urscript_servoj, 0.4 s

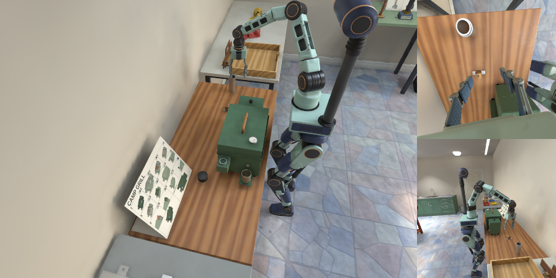R joints 63 40 41 96 -25 59 -115, 456 -260 244, -2 9 -100, -98 -19 1, 76. Torso joints 397. Base. Camera 216 1275 1304, 20 -65 -74, -97 -25 -5
servoj([1.0965, 0.6908, 0.7222, 1.6761, -0.4365, 1.0223, -1.9990])
rq_move(115)
set_torso([0.397])
set_base([0.000, 0.000, 0.0000])

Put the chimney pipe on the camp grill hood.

servoj([0.9931, 0.9029, 0.5967, 1.3401, -0.5131, 1.0770, -1.9668])
